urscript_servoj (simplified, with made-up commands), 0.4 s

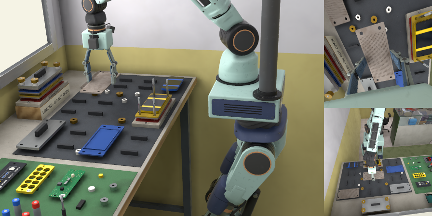R joints -26 35 -35 99 24 53 -110, 537 -3 127, 1 0 -100, -100 -2 -1, 83. Torso joints 393. Base. Camera -194 1584 776, 27 -87 -41, -96 -28 -5
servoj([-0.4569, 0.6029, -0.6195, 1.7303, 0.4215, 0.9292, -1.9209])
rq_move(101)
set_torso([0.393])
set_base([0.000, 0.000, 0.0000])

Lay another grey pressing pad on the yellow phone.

servoj([-0.6108, 0.3640, -0.7201, 2.0663, 0.3214, 0.8199, -1.8885])
rq_move(119)
set_base([0.000, 0.000, 0.0001])
